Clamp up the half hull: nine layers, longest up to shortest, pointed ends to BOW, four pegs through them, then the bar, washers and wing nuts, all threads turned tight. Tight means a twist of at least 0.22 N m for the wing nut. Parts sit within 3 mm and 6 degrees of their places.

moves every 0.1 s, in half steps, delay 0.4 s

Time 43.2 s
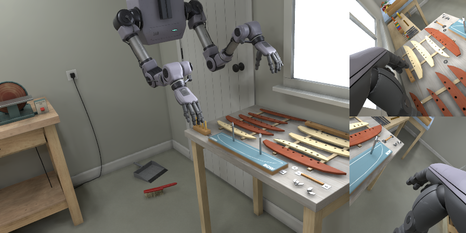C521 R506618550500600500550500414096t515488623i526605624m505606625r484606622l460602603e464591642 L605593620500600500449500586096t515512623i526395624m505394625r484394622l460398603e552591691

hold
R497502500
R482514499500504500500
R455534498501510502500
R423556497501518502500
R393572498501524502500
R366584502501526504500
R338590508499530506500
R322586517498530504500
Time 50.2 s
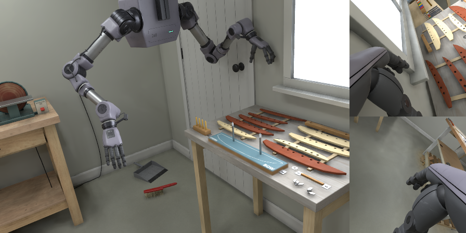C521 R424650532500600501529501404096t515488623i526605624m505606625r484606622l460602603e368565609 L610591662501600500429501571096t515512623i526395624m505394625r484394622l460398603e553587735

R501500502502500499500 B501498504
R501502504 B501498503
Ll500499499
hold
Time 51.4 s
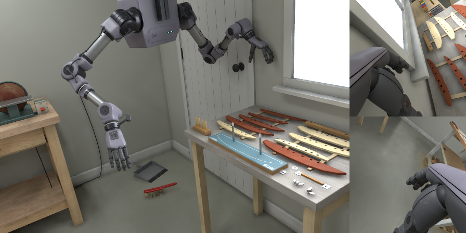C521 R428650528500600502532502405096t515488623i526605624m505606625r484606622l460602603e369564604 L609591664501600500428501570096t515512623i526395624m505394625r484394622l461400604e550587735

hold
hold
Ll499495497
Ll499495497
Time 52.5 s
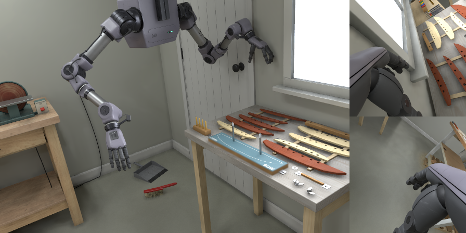C521 R428650528500600502532502405096t515488623i526605624m505606625r484606622l460602603e369564604 L609591664501600500428501569096t515512623i526395624m505394625r484394622l460397603e550587735

B499489505
B498475511
Ll500499499 B497460517
Ll501503502 B497448521
L498502497l501504502 B496440525
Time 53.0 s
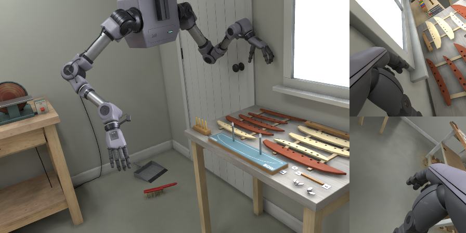C521 R428650528500600502533502406096t515488623i526605624m505606625r484606622l460602603e368564602 L609591664500600500428501569096t515512623i526395624m505394625r484394622l460396602e549587735

B496438526
B496439526
Ll500502501 B497447523
B498457518
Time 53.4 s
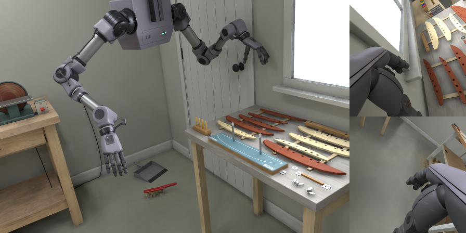C521 R423650514500600502537502407096t515488623i526605624m505606625r484606622l460602603e359565583 L597591659501600500424501565096t515512623i526395624m505394625r484394622l460395602e531587726

B498470513
B499485507
B500496504
B500497506
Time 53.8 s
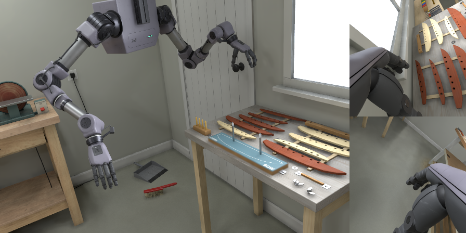C521 R417649494500600502544502410096t515488623i526605624m505606625r484606622l460602603e349564560 L580591651501600500420501560096t515512623i526395624m505394625r484394622l460399603e511587714

B499493513
B499488521
B499484528
B499480534
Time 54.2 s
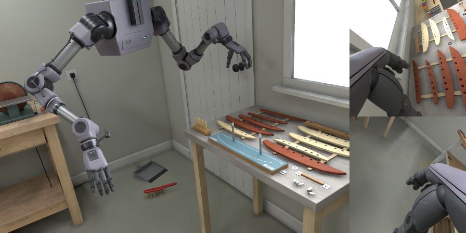C521 R417650489500600502546502411096t515488623i526605624m505606625r484606622l460602603e348564555 L577591650501600500419501558096t515512623i526395624m505394625r484394622l461400604e507587712

B499476540
B499472547
B499469553
B499467557
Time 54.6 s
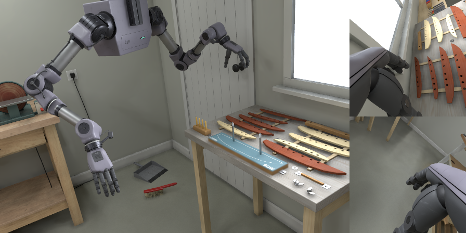C521 R424650485500600502552502414096t515488623i526605624m505606625r484606622l460602603e351564544 L573591655501600500415501553096t515512623i526395624m505394625r484394622l461400604e498587713

B499464563
B499461567
B499459570
B500456575
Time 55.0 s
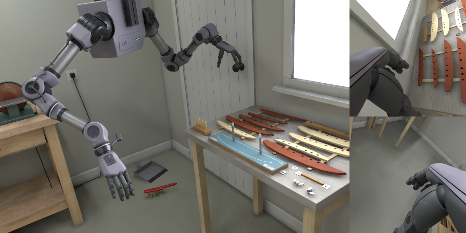C521 R439650475499600502563502422096t515488623i526605624m505606625r484606622l460602603e359565523 L563591665501600500408501540096t515512623i526395624m505394625r484394622l461400604e480587712

B500454578
B500452582
B500452584
B500450587
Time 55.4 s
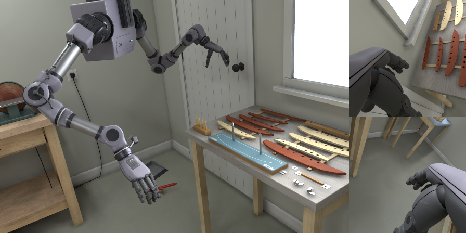C521 R462650466499600501577502436096t515488623i526605624m505606625r484606622l460602603e375565497 L546591677501600500402501522096t515512623i526395624m505394625r484394622l461400604e456587706

B500450587
B500449588
L500500500 B500448589
B500449588
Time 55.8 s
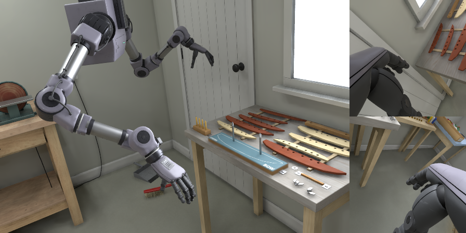C521 R493650462499600501590502456096t515488623i526605624m505606625r484606622l460602603e402565470 L524591686501600500400501498096t515512623i526395624m505394625r484394622l461400604e429587693

B500449589
B500450586
B500451584
B500451584
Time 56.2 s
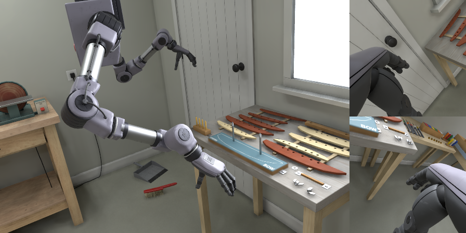C521 R526650465498600501598502481096t515488623i526605624m505606625r484606622l460602603e435565450 L499591690501600500404501472096t515512623i526395624m505394625r484394622l461400604e405587672

B500454580
B499456577
B499458572
B499460567
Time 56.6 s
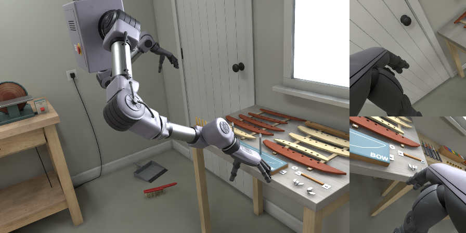C521 R556650476498600500600502506096t515488623i526605624m505606625r484606622l460602603e472565439 L474591688501600500414501449096t515512623i526395624m505394625r484394622l461400604e387587647

B500463564
B500466560
B499468556
B498471549
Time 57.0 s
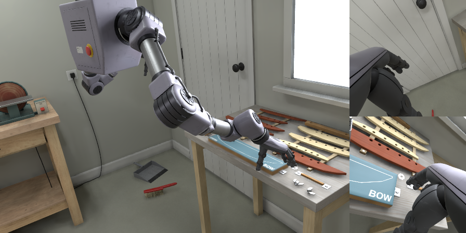C521 R579650492498600500596502528096t515488623i526605624m505606625r484606622l460602603e505565438 L453591680501600501427501431096t515512623i526395624m505394625r484394622l461400604e378587622

B499475542
B499478537
B499483530
B499486525
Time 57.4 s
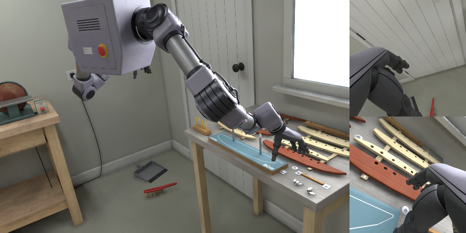C521 R595650508498600500590502544096t515488623i526605624m505606625r484606622l460602603e529564441 L438591672501600501440501420096t515512623i526395624m505394625r484394622l461400604e374587603

B500490517
B500494510
hold
hold
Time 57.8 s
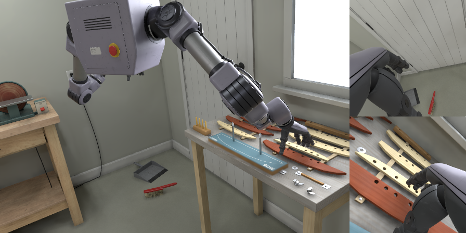C521 R603650518498600499585502553096t515488623i526605624m505606625r484606622l460602603e543564445 L430591665500600501448501414096t515512623i526395624m505394625r484394622l461400604e374587591

hold
hold
hold
hold
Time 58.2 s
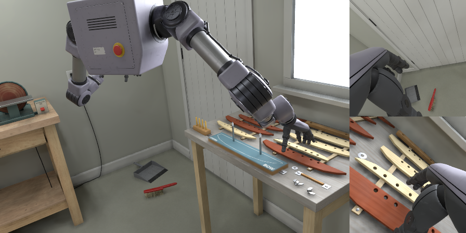C521 R605650521498600500584502555096t515488623i526605624m505606625r484606622l460602603e546564446 L428591664500600501451501413096t515512623i526395624m505394625r484394622l461400604e374587589

R502504493500502500500t500503501i500497501m500496500r500496500l501497501
R503506488t500507501i499493501m500493500r501493500l501495503
R503510488499502498500t500510501i499490501m500490500r501490500l502493503
R504514492t500511500i499490500m500489500r501490500l501494503
R500518497t500508500m500495500r500494500
